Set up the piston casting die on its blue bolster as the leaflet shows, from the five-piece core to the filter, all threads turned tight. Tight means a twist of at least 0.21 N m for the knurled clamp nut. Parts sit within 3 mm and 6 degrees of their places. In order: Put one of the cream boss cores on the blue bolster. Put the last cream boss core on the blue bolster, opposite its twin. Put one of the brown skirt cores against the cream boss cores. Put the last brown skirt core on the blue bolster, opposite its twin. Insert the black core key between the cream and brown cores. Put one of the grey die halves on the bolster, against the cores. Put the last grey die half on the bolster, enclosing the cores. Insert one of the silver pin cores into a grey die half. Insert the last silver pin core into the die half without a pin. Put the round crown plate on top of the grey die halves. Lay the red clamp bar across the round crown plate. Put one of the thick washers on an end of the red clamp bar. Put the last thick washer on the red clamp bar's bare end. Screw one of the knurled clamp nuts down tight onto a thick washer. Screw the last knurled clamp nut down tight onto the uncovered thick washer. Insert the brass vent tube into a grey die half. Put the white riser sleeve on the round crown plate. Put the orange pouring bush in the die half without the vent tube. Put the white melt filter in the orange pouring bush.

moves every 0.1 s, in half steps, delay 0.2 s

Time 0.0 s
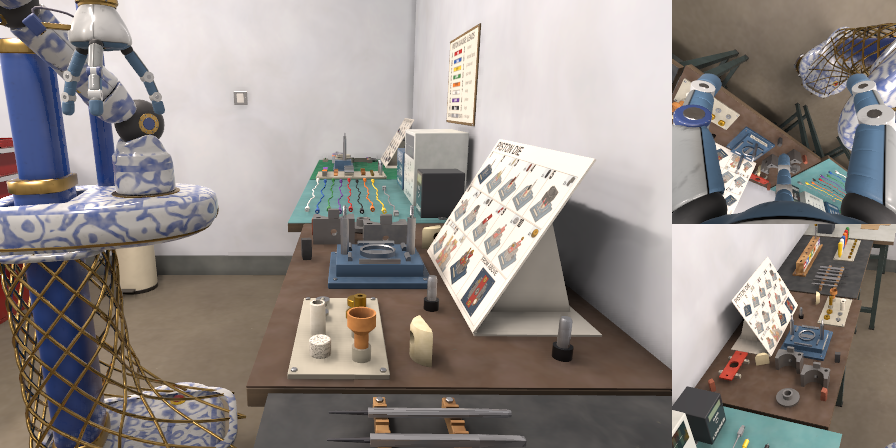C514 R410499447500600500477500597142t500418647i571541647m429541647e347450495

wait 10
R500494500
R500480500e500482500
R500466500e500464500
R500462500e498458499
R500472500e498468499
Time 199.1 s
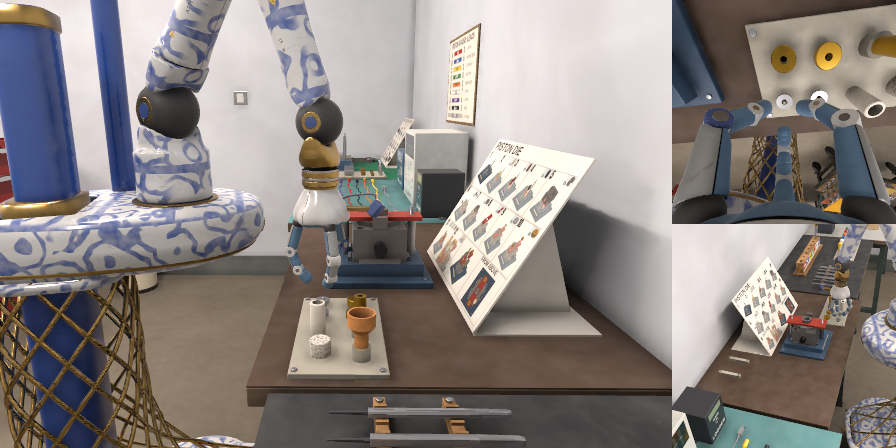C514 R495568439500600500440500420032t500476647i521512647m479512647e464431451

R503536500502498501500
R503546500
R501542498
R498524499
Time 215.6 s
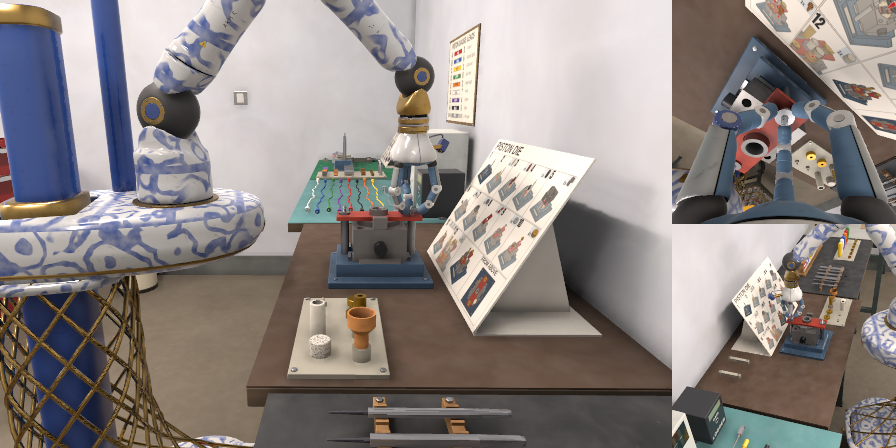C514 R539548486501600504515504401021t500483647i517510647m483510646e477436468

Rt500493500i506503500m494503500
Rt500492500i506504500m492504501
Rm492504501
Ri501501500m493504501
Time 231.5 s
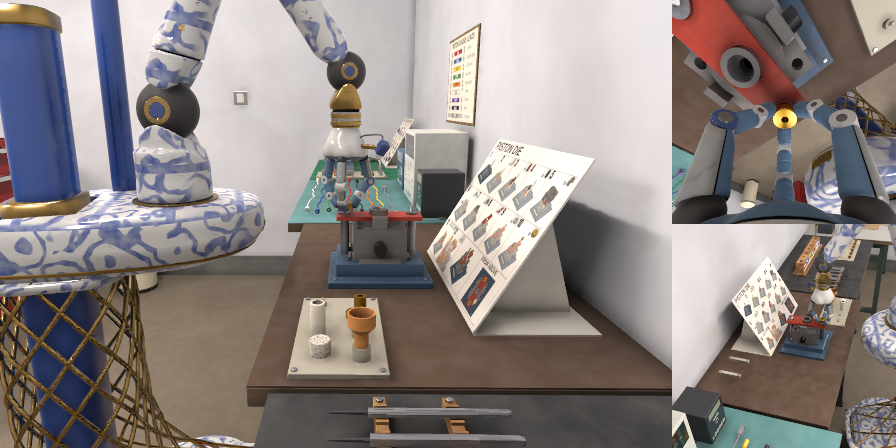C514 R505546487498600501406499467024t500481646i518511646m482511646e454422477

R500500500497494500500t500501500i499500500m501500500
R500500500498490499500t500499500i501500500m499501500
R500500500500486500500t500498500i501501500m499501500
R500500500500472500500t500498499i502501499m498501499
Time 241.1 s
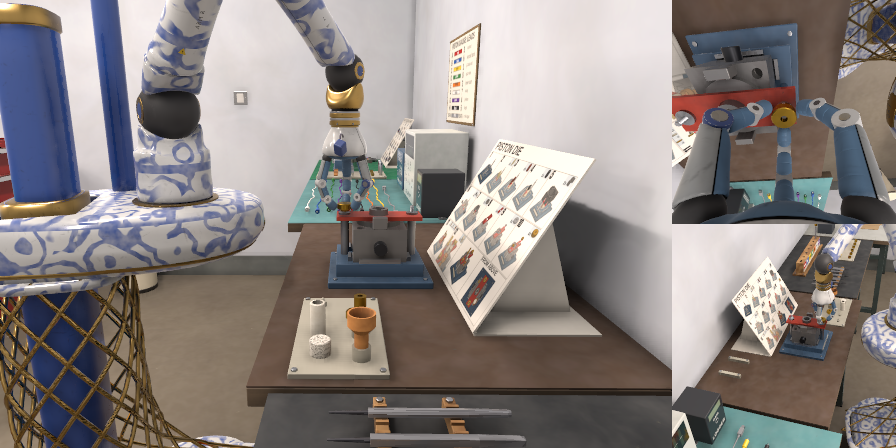C514 R505546485500600498408501540033t500476646i521512647m479513647e461437437

R500500500500456500500
R500500500
hold
hold
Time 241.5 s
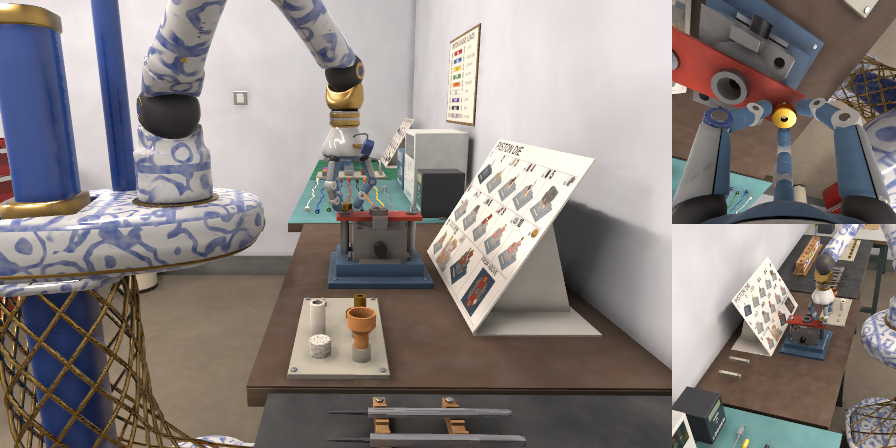C514 R505546486501600498400501505033t500476646i521512647m479513647e463440433

R500500500500504500500t500502500i497498499m502498500
R500500500500508500500t500504500i495497499m504497500
R500500500500512500500t500504500i495497500
R500500500502516501500t500504500i500499500m505498500e501502498
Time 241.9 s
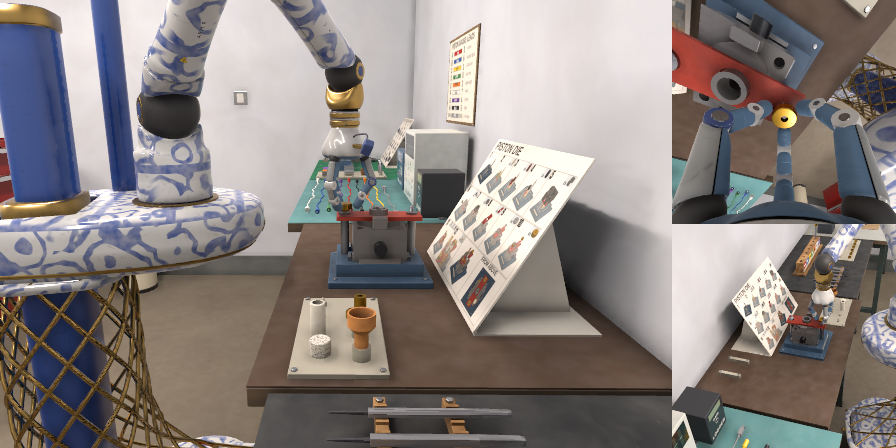C514 R505546486501600498400501508029t500478646i519511647m480511647e463440433

R501502498502528501500t500501500i498499499m502499499
R501502498500544500500t500504498i493497497m506496497
R500500500498574499500t500506497i489495495m509493495
R500500500500604500500t500505498i491497497m508493496
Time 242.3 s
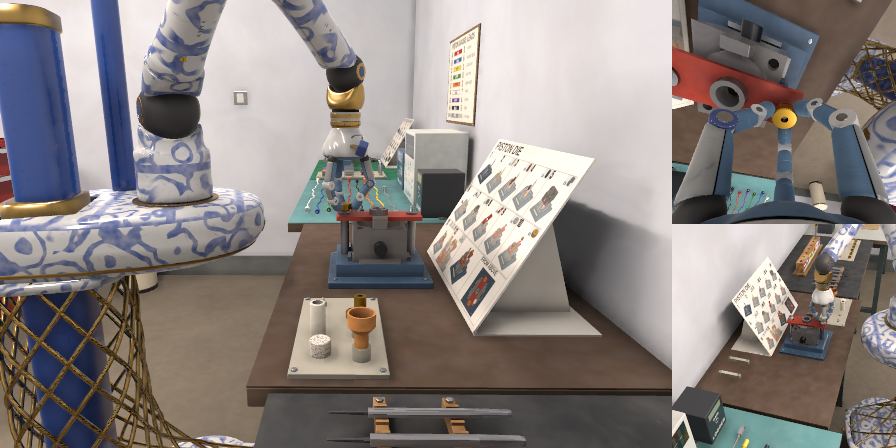C514 R505546485500600499404500528026t500480646i519510647m482512647e462439434

R498500499500618500500i491497496
R498498499500618500500t500506498i490497496m509493496
R500498500500618500500t500507497i489496495m510492495e486474549
R500500500500620500500
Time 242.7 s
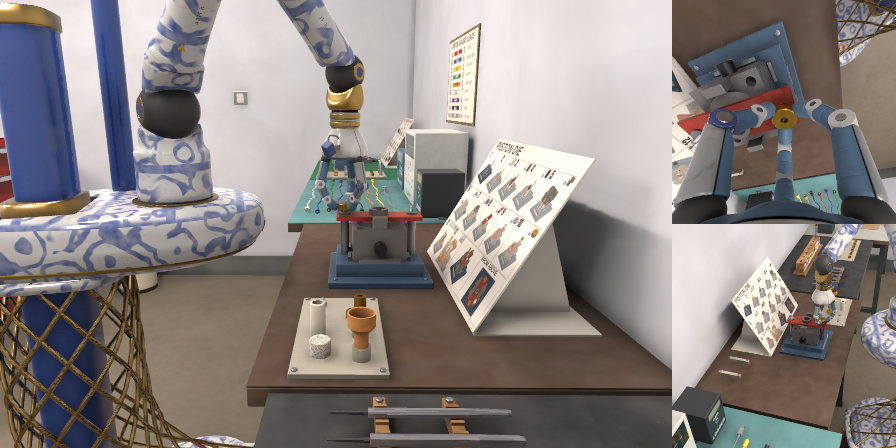C514 R505546486500600499453501588025t500480646i518509646m482511647e459431445

R500500500499620502500i489496495
R500498500499618502500m510491494
R500498500500618500500e493484539
R499498502498620499500
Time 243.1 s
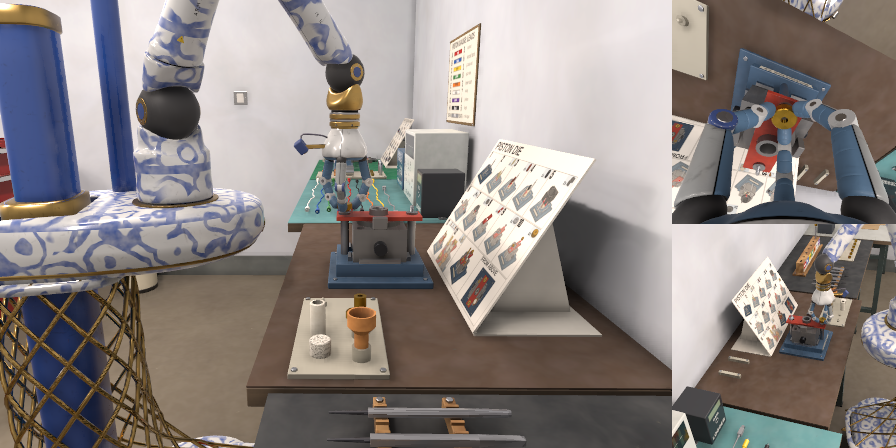C514 R504546486499600499538501593024t500480646i518509646m482511646e457426456

R499498502498620499500
R500498500500620500500
R500498500500620500500
R500498500500618500500e496496523
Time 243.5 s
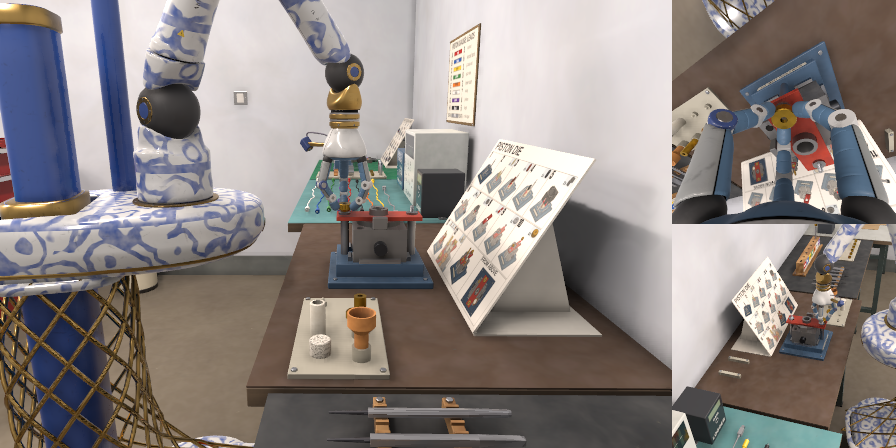C514 R504547486499600499595501530024t500480646i517509646m482510646e456424464

R500498500500618500500i489497496m510492495
R500498500500620500500
R500498503498620499500
R502498501498620499500
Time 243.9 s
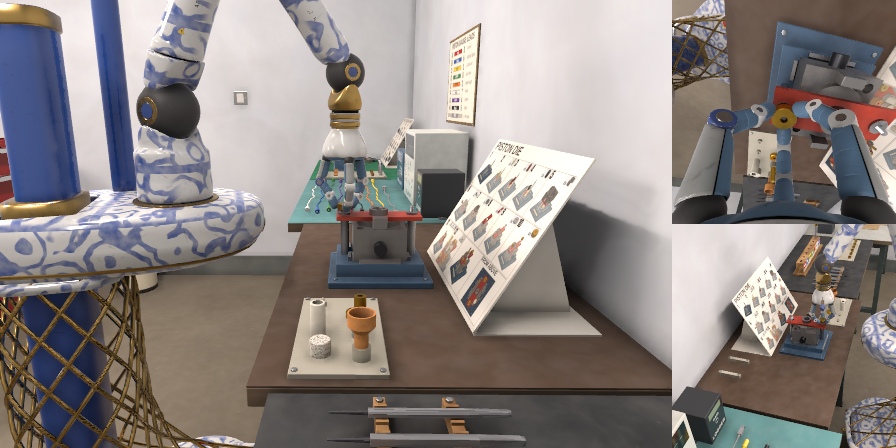C514 R504547486499600500585501447024t500480646i517510646m482510646e455423469

R500498500500620500500e498498514
R500498500500620500500
R500498500500618500500
R502498501500618500500
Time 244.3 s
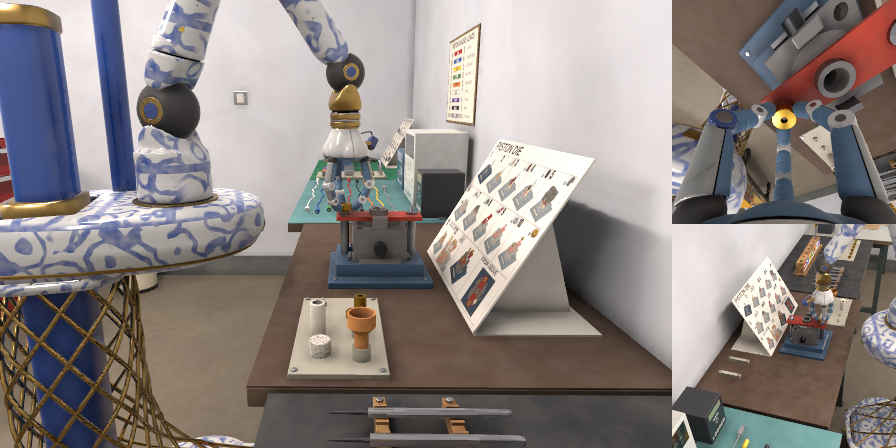C514 R505547486499600500513500401024t500480646i517510646m481510647e455422473

R500498500500618500500
R500498500497616500500
R500498500497600500500
R502498501500578500500e497500503
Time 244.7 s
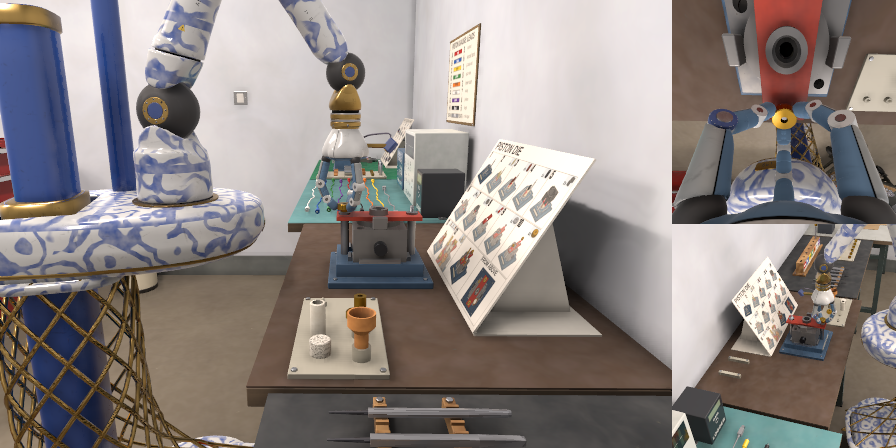C514 R505547486499600500434499425024t500481646i517510646m481510647e455422477

R502498501500544500500
R500498500500516500500
hold
hold
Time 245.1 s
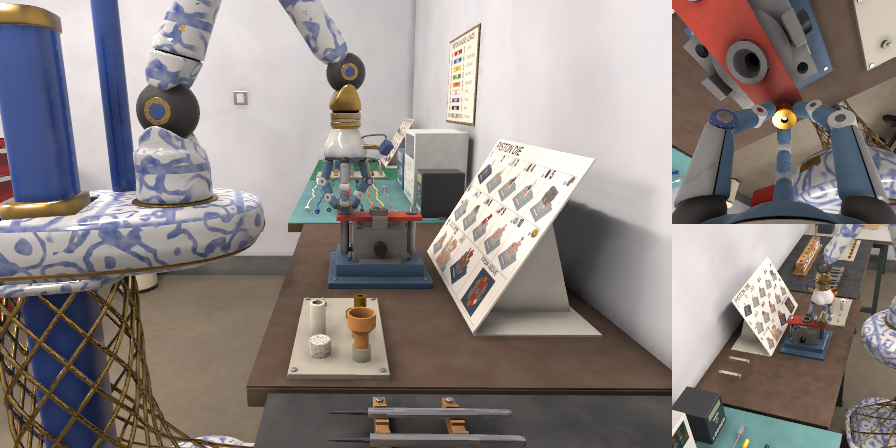C514 R505547486499600500411499455024t500481646i517510646m482511647e454422477

R502498501500496500500t500503499i494498498m506496498
R502498501500492500500t500501500i500500501m501500500
R502498501500490500500t500499500i501500500m499500500
R500498503500484500500t500498500i501500500m499500500
